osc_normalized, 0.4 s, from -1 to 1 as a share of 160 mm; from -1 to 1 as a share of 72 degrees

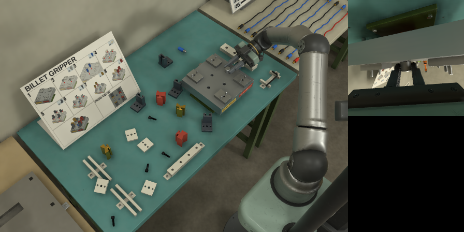R 545 -242 103, 23 87 -43, -97 26 0, 23. Base. Camera -17 663 1251, 40 -40 -82, -71 -71 0

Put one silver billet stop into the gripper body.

[0.001, -0.001, -0.008, 0.001, -0.002, 0.000, 0.38, 0.000, 0.000, 0.000]
